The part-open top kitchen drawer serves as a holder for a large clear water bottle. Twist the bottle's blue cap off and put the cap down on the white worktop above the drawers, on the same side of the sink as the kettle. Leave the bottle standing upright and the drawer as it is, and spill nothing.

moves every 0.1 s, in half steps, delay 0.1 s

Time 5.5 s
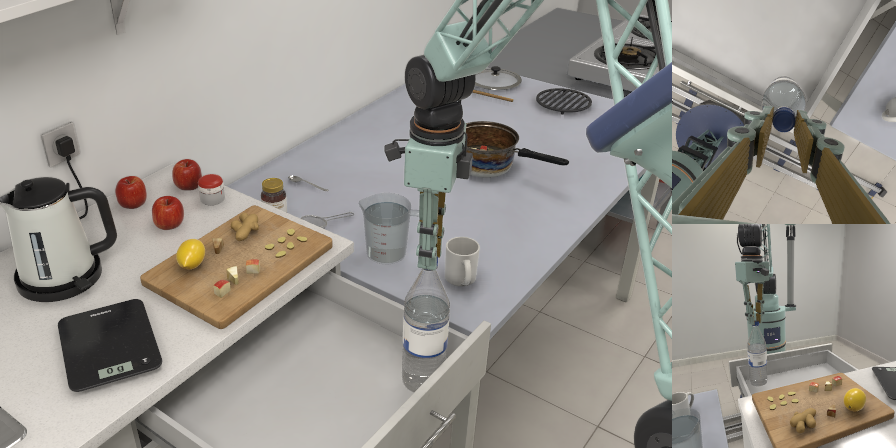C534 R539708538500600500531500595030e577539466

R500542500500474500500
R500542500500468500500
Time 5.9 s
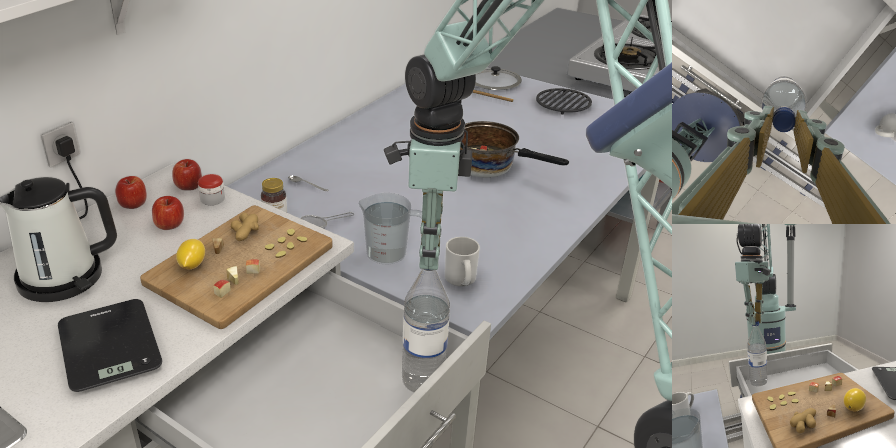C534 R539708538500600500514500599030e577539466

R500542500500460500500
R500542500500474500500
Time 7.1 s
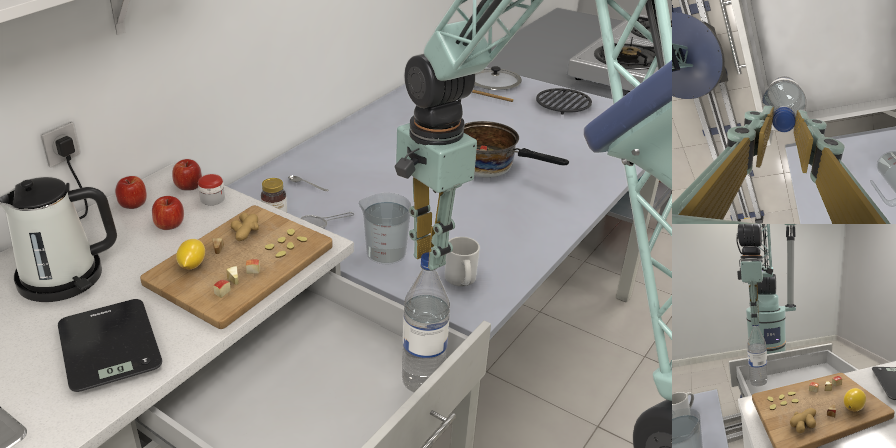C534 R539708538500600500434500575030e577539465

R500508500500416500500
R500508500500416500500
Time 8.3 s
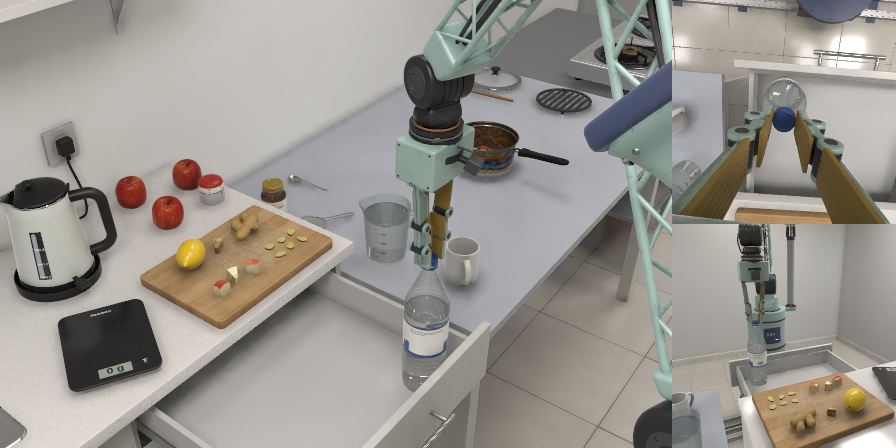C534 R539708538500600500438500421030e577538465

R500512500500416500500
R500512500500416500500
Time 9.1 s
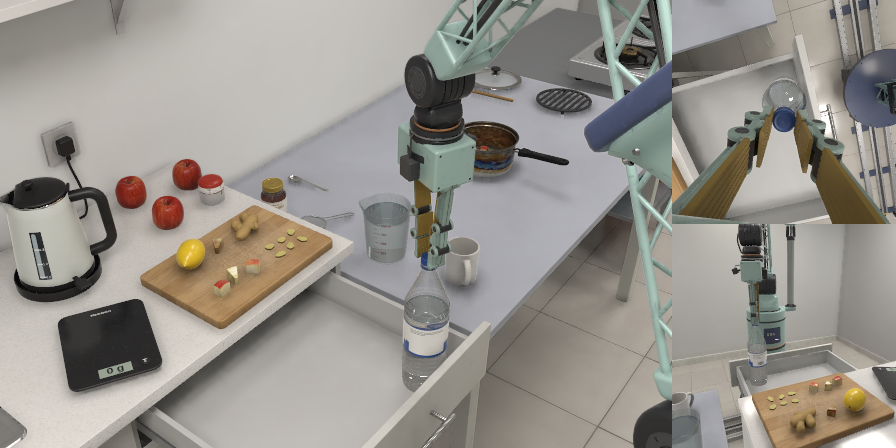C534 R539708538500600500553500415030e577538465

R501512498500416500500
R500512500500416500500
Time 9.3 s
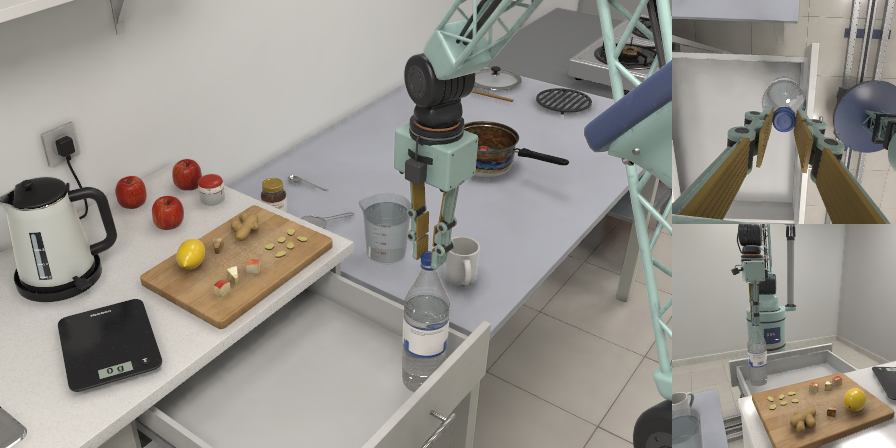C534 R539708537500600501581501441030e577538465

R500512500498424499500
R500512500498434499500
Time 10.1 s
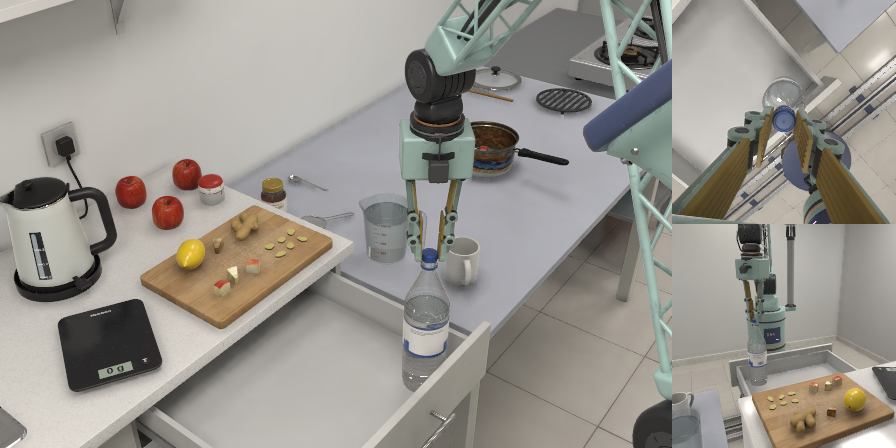C534 R539705537500600500600500499030e578537463

hold
R500496500
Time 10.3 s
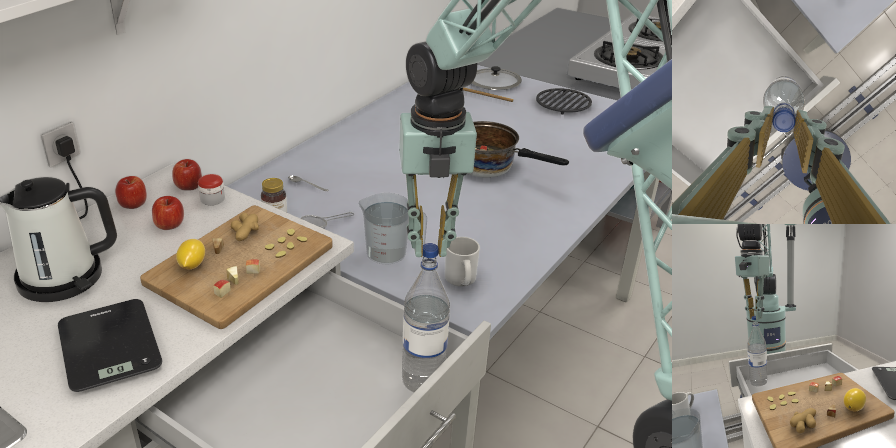C534 R539702537500600500600500499030e579537461

hold
hold
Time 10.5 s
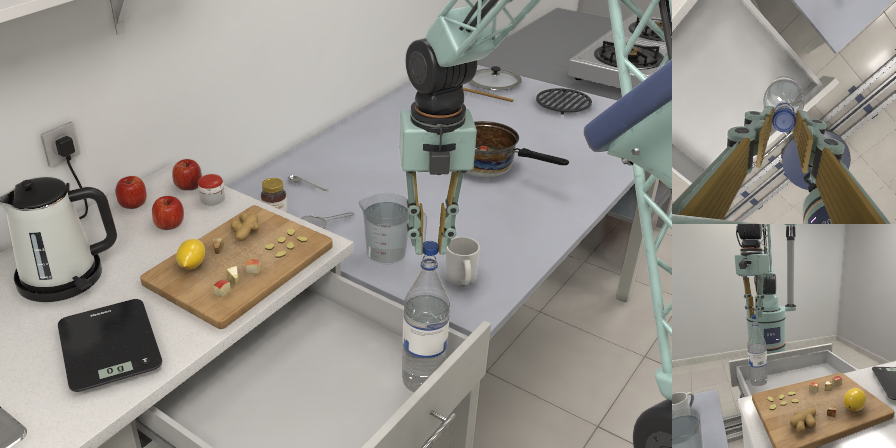C534 R539702538500600500600500499030e580536461

R487496501500504500500
R470494499500510500500
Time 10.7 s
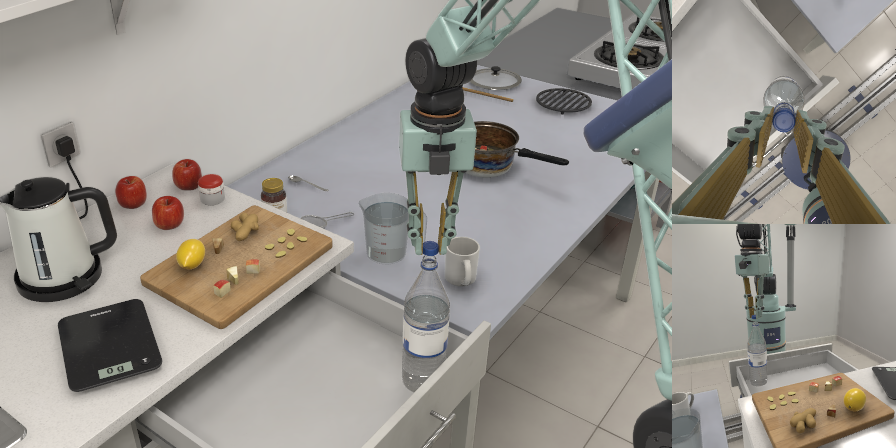C534 R539702537500600500600500499030e579536461

R446490498498514499500
R424490499500518500500
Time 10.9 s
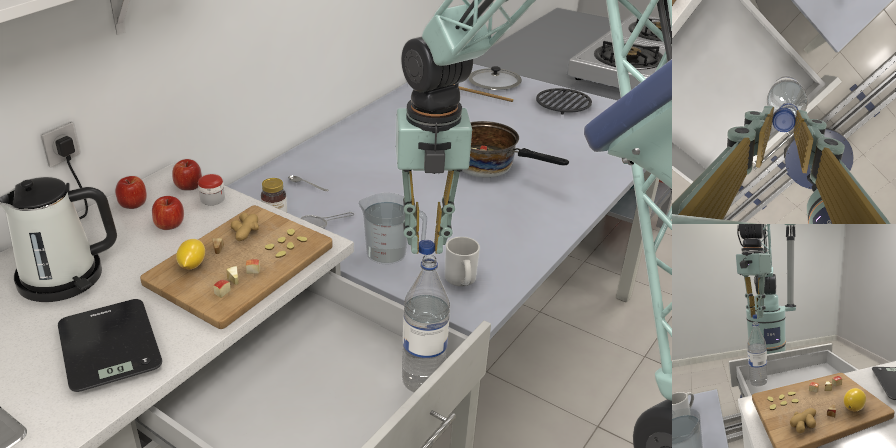C534 R536701537500600500600500496030e578537461

R404490498500520500500
R392494497499518502500
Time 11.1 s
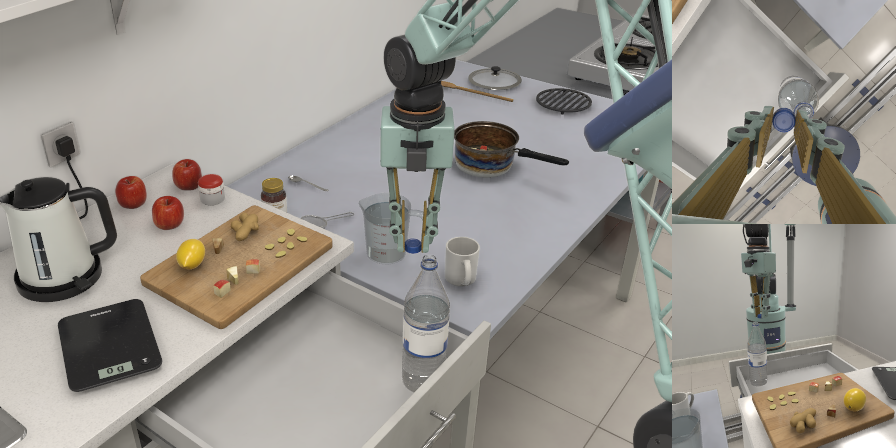C534 R528700537501600500599499489030e575538461

R390498496499518502500
R389502498500520504500
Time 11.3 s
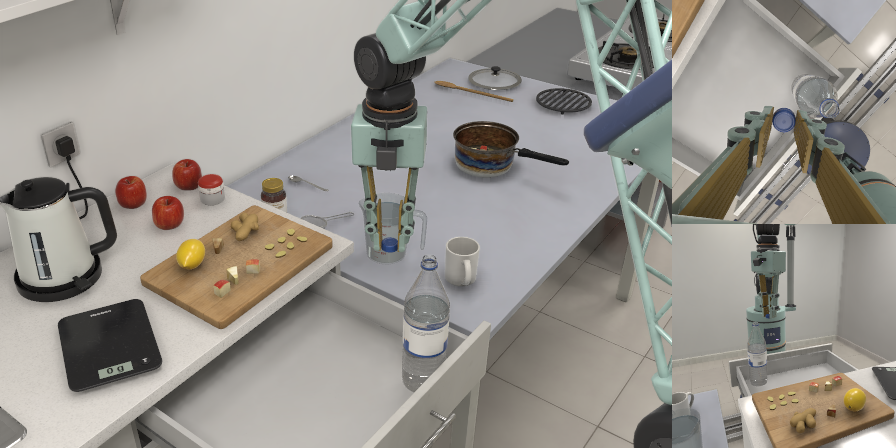C534 R517699537502600500598498482030e569540462

R390508496500520504500
R387512497500518504500
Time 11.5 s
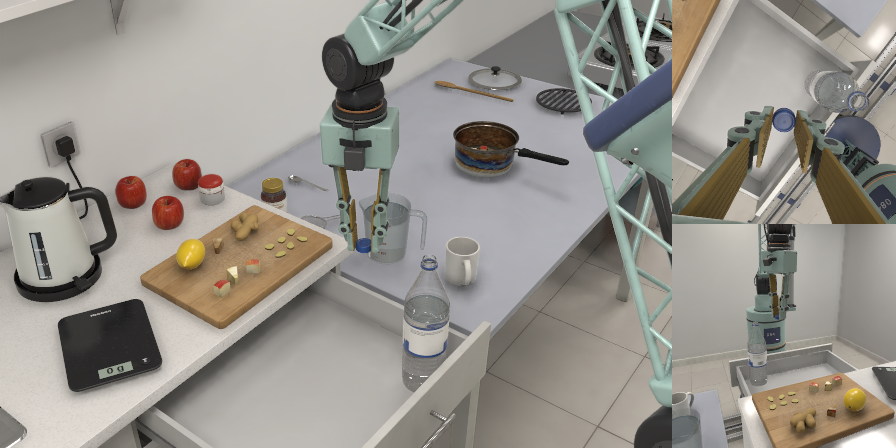C534 R503699536502600500596498473030e559544465

R388518496500518504500
R390520496502520505500
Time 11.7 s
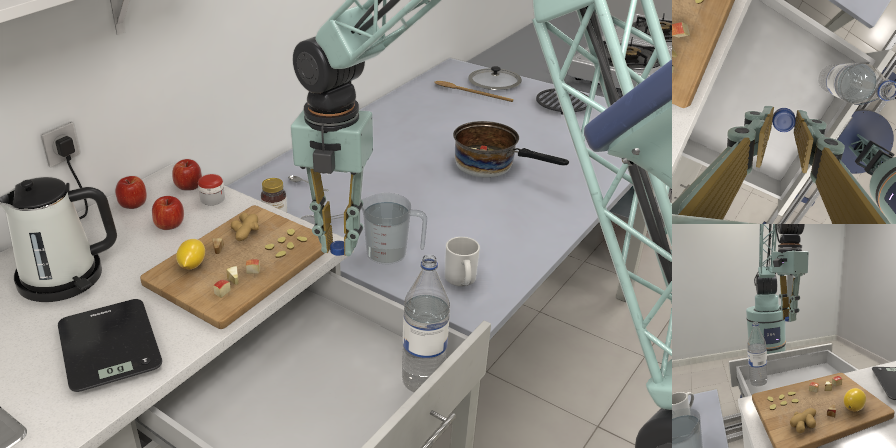C534 R491700536502600499594498467030e551547467

R392524497502520505500
R393526498500520504500
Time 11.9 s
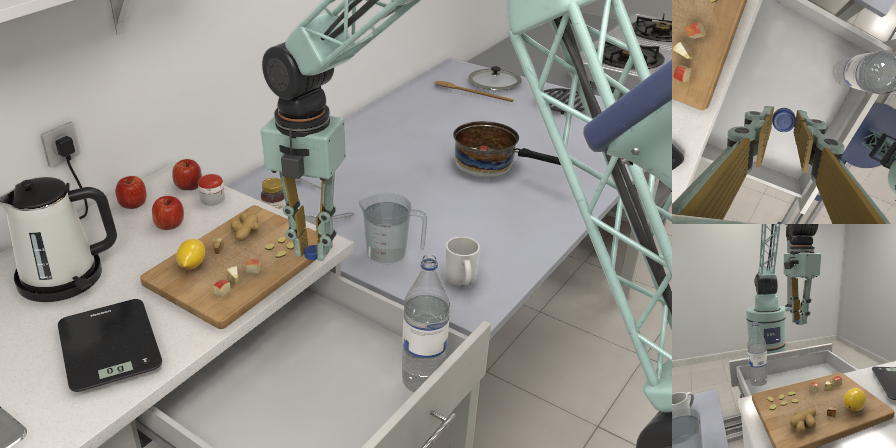C534 R482702536502600500592498461030e548549467

R393532500500518504500
R393536500500518504500
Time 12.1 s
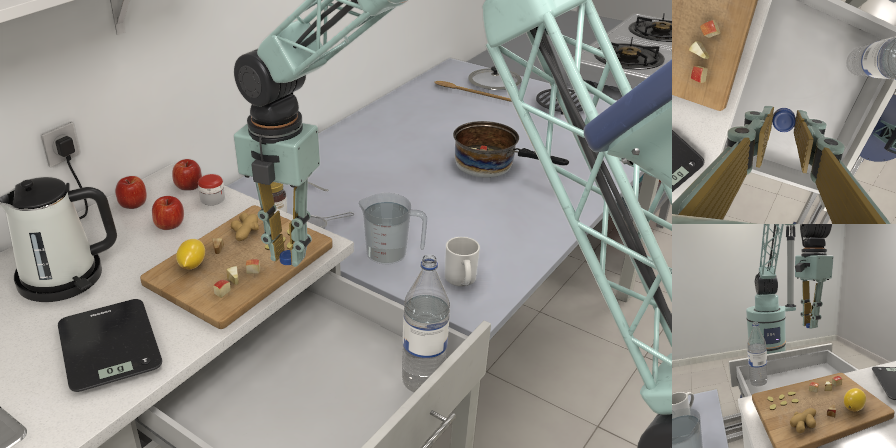C534 R471704535502600500589498454030e541553469

R395542499502520505500
R398546498502520505500
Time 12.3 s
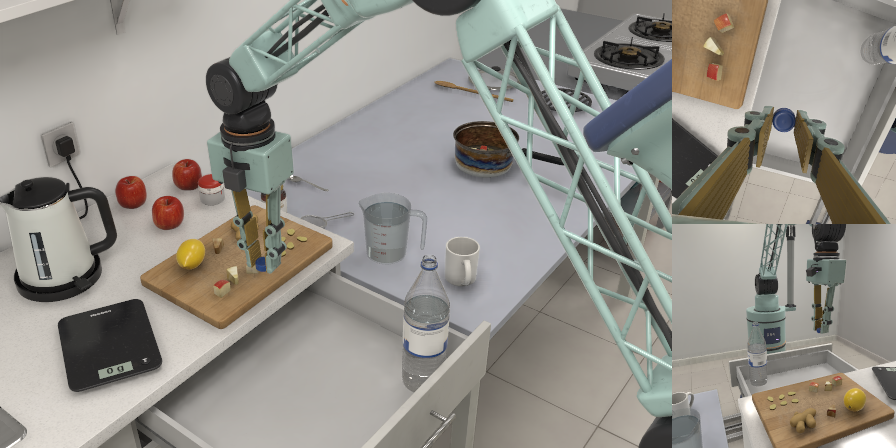C534 R457709535502600499585498447030e529562472

R402554498502518505500
R404560498502518505500
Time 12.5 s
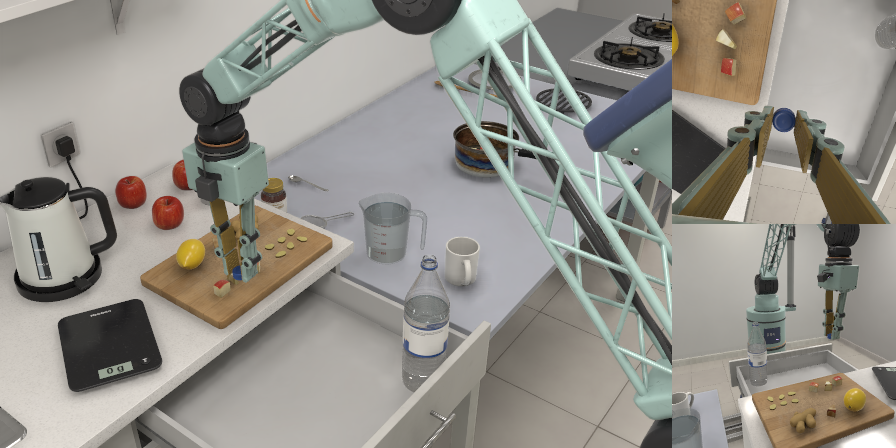C534 R449712535502600499582498442030e525565473

R410570499502520505500
R419576499500520504500
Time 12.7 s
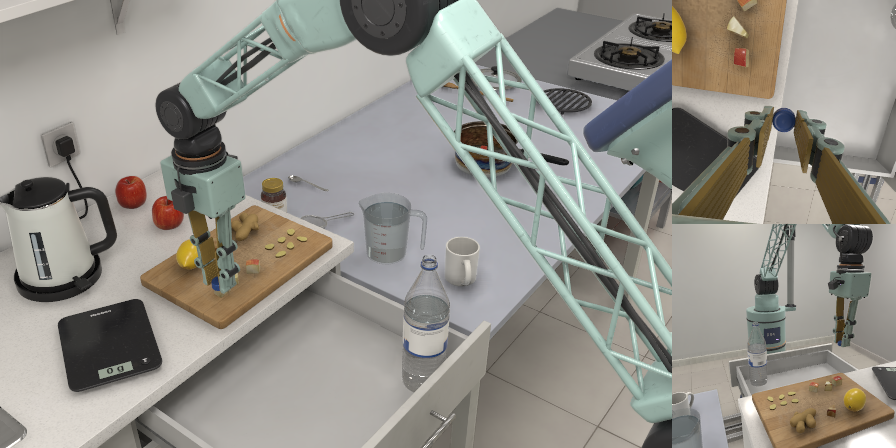C534 R436720534502600500576498435030e513575475

R432584500500516504500
R447586500502510505500
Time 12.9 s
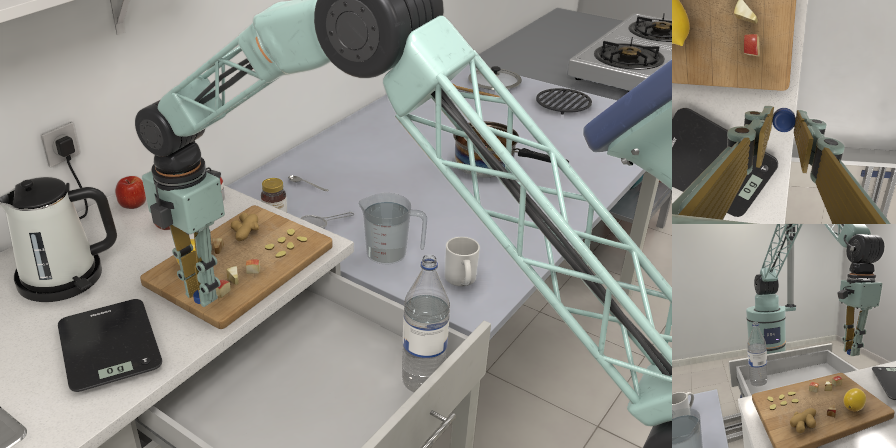C534 R430726534502600499572498431030e510579477

R465580500
R479568502
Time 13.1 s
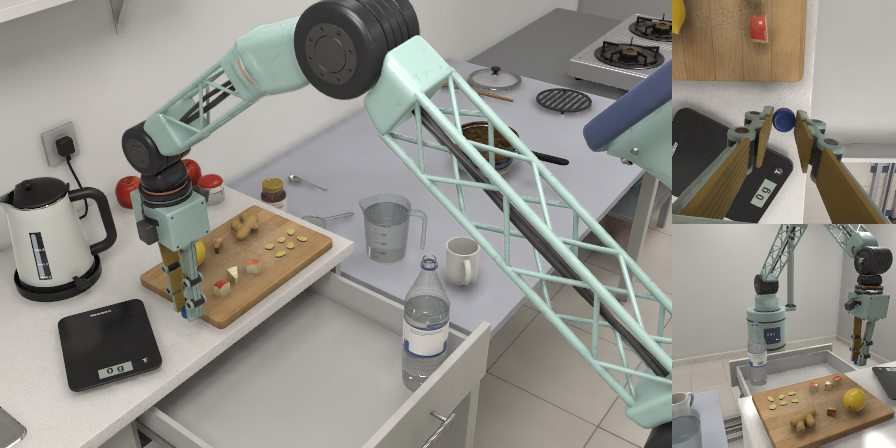C534 R423737534502600499569498428030e502589479

R493552501
R499538502
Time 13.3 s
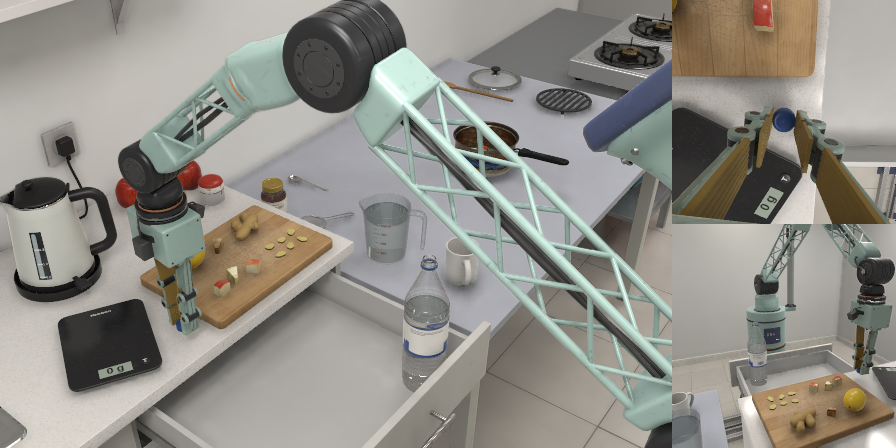C534 R421744534501600500569499428030e500592480

R502522501
R500514500
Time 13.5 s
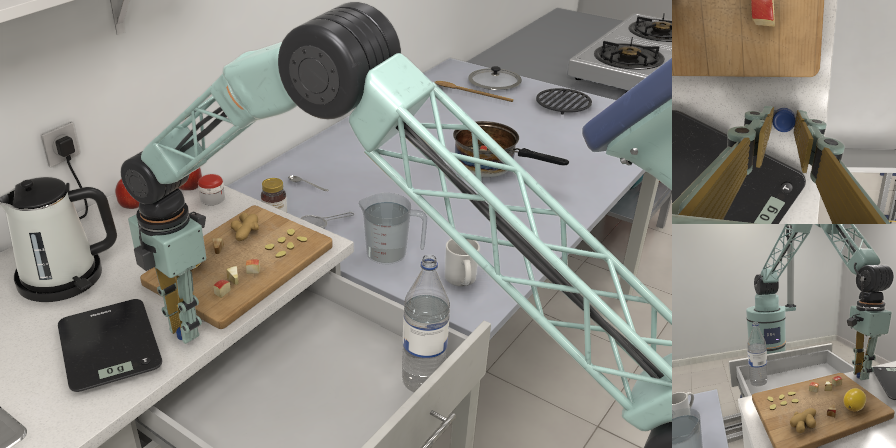C534 R421747534500600500569500428030e499593480

R500508500
hold
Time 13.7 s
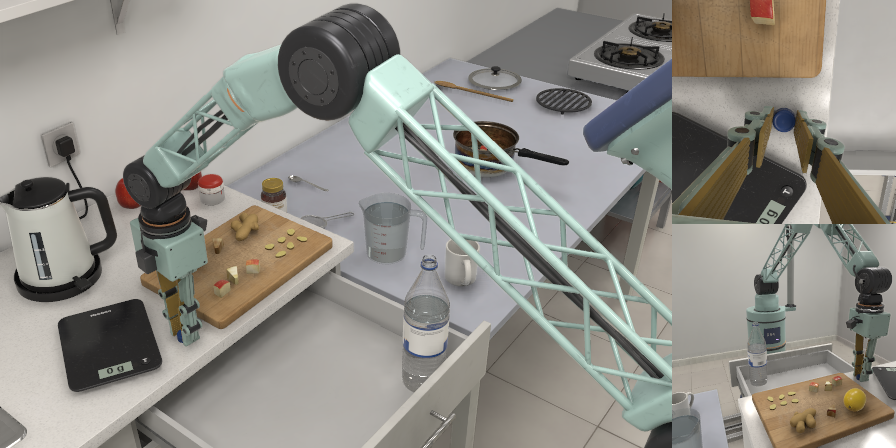C534 R421748534500600500569500428030e499593481

hold
R500502500500500500540
R500500500500500500540
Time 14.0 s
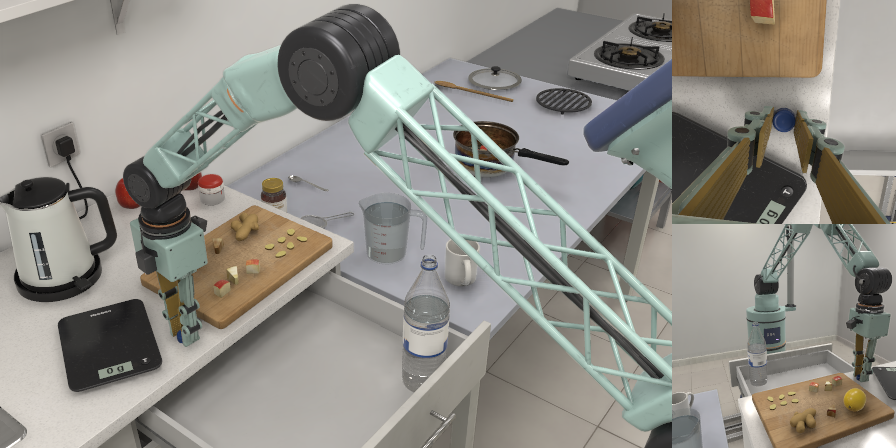C534 R421749534500600500569500428030e499593481

R500500500500500500540
R502500501500500500540
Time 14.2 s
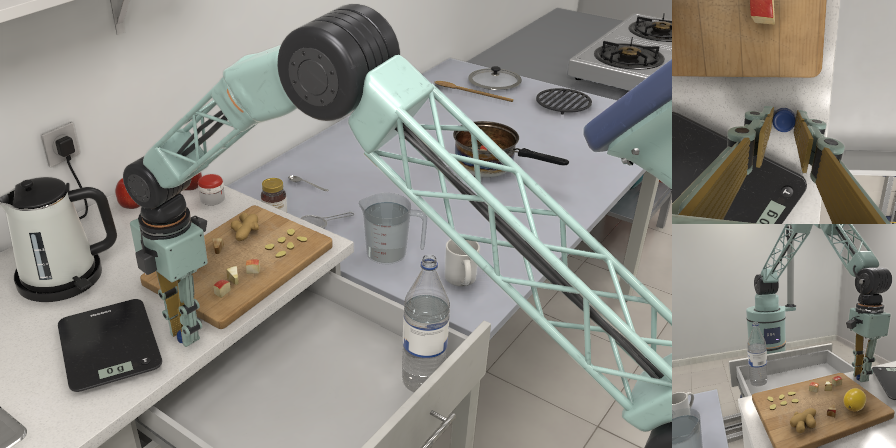C534 R421749534500600500569500428030e499593481

R502500501500500500540
R500496500500500500540
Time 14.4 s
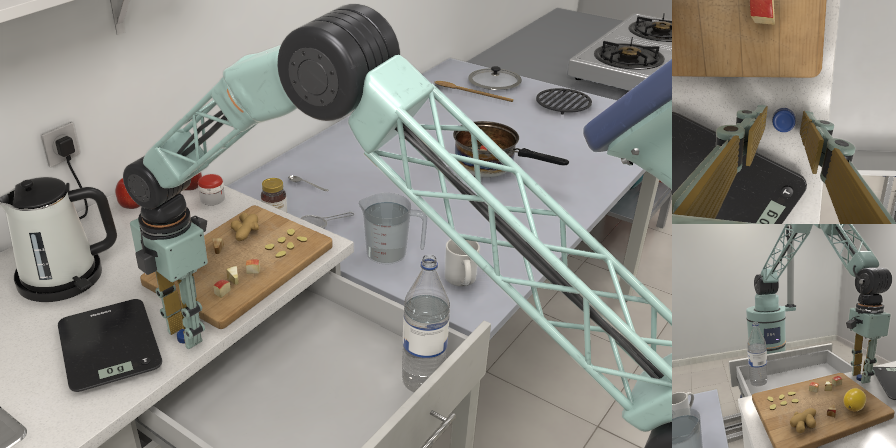C534 R421749534500600500569500428054e499593481

R500480500500500500540
R500460500500500500540
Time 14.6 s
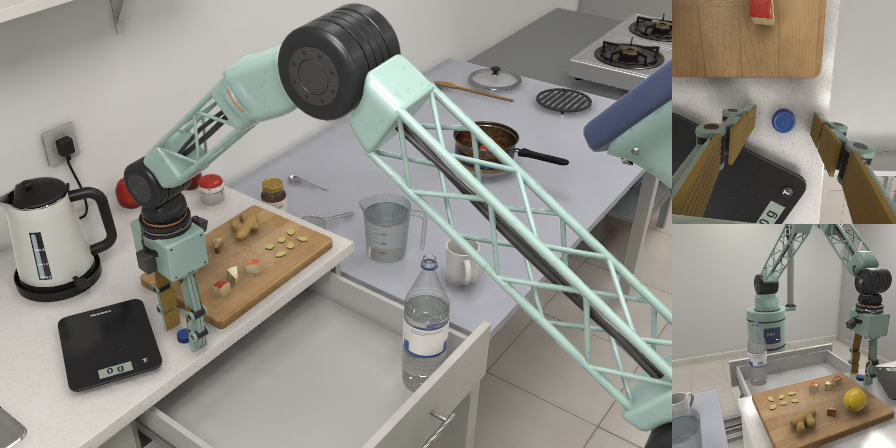C534 R421748534500600500569500428083e499593481

R500434500500500500540
R500418500498500499540
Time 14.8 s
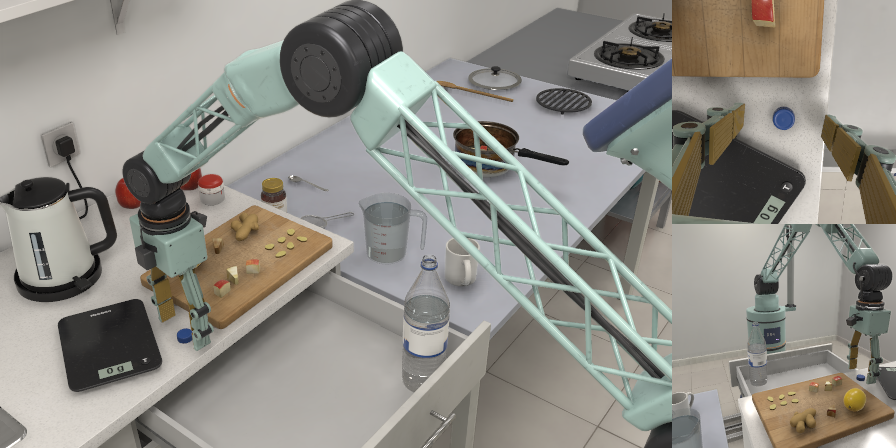C534 R421745534500600500569501428112e500591480

R500406500498500499540
R499406502498500499535
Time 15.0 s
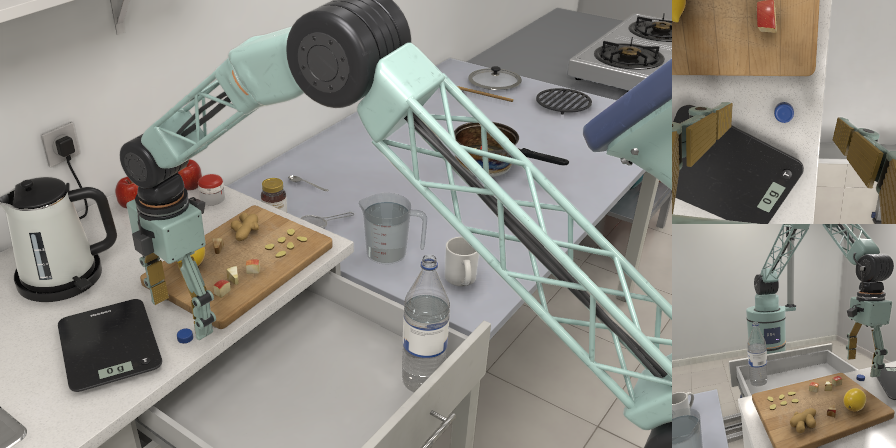C534 R421736534499600500569501428141e503587478

R500420500
R500442500
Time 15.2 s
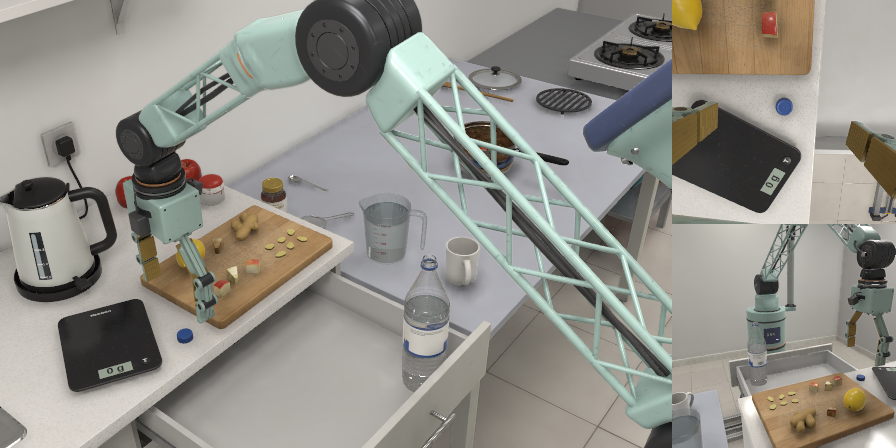C534 R421724534499600500569501428175e507581475

R500472500501500498500
hold
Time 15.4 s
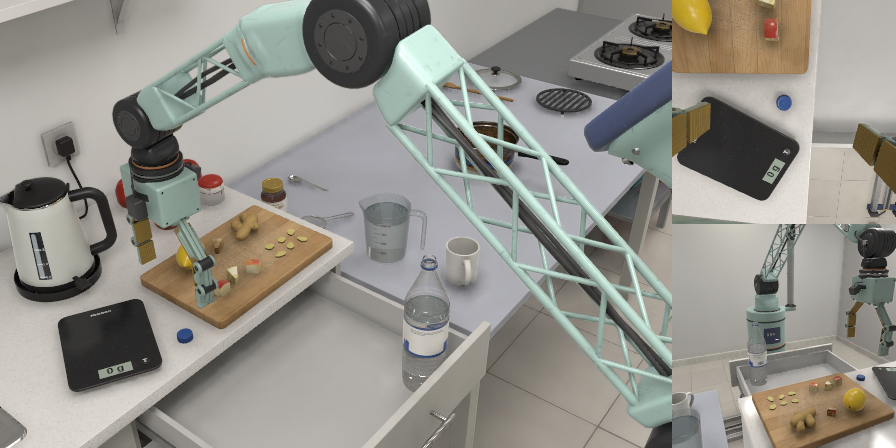C534 R421719534499600500569500428175e508580475

hold
hold
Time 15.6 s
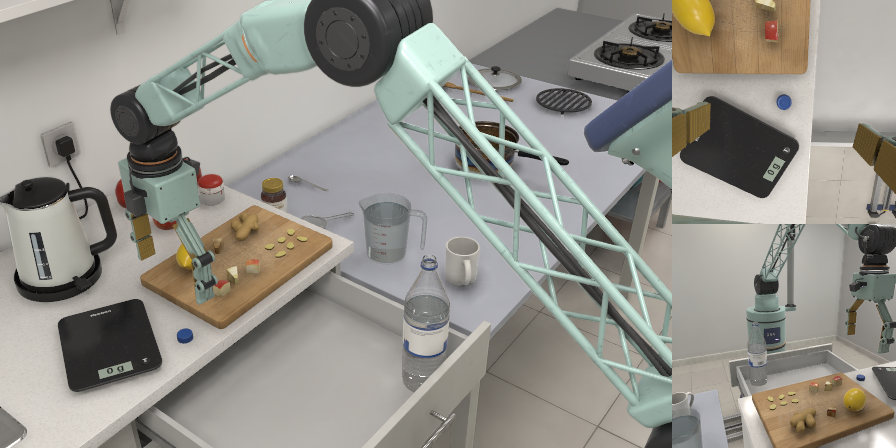C534 R421718534500600500569501428175e508579474

R500498500
hold
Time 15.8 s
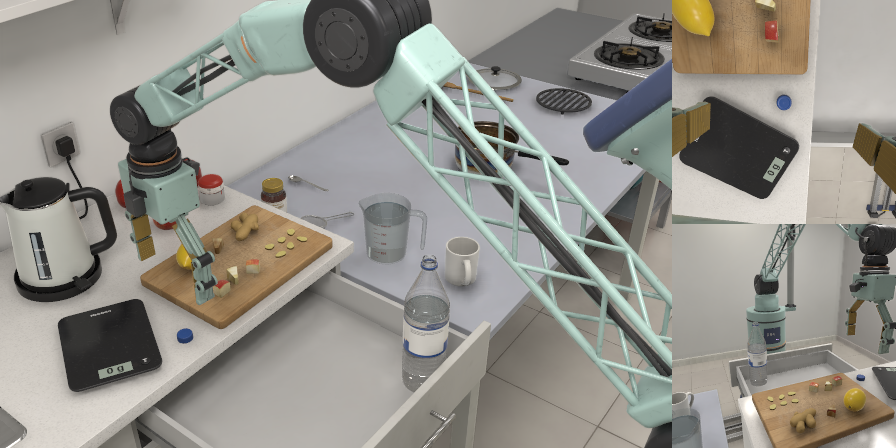C534 R421718534500600500569500428175e508580475

R500500500
hold
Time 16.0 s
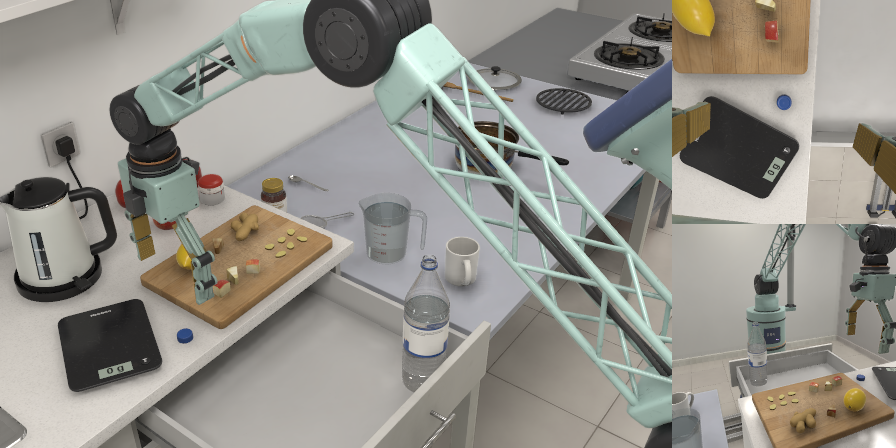C534 R421718534500600500569500428175e508580475

hold
hold
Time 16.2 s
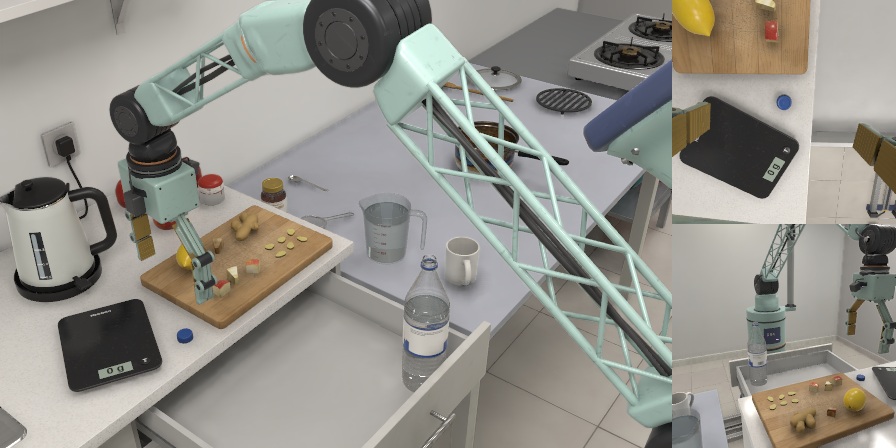C534 R421718534500600500569500428175e508580475

hold
hold
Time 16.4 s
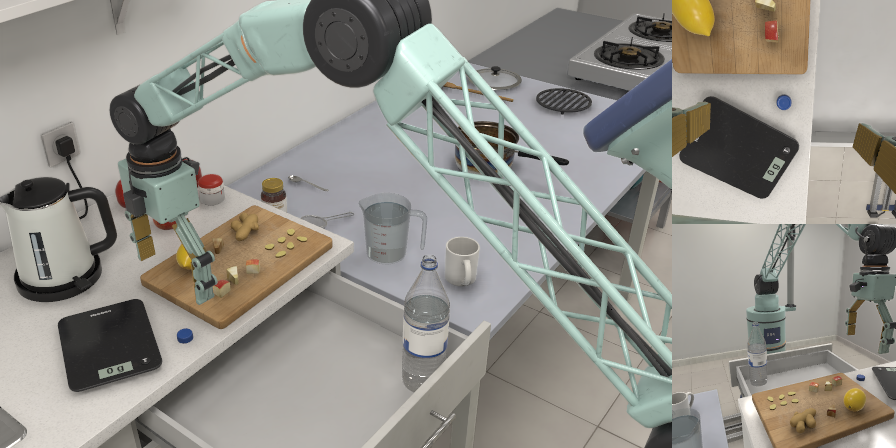C534 R421718534500600500569500428175e508580475

hold
hold
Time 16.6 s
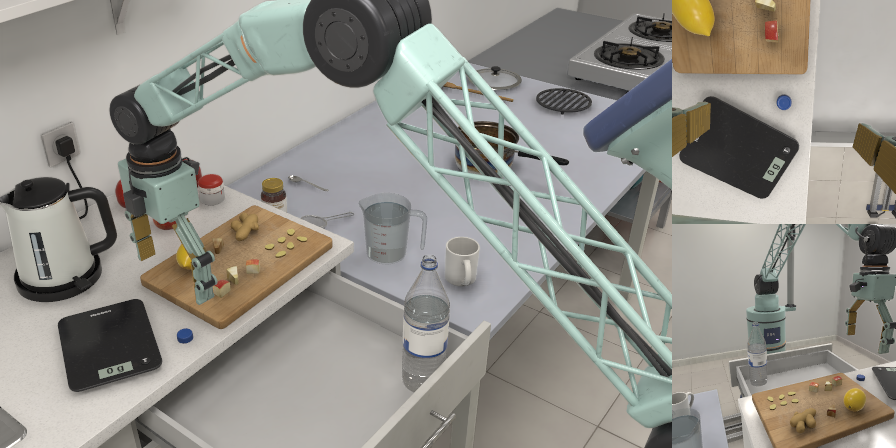C534 R421718534500600500569500428175e508580475

done
